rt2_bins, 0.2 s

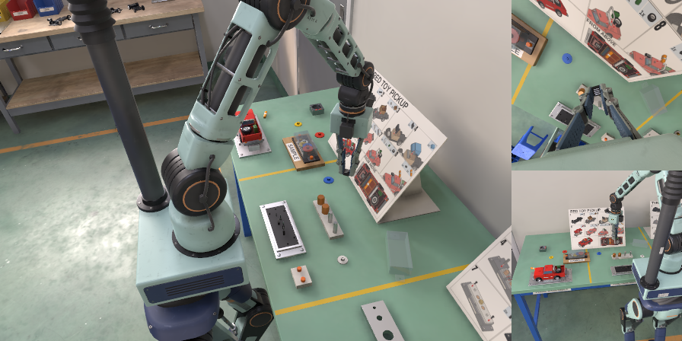R 437 192 142, 0 -1 -100, 79 -61 0, 17. Base. Camera 76 -588 835, 10 77 -63, 98 -20 -9

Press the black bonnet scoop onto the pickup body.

0 139 158 128 128 127 132 255 128 128 128
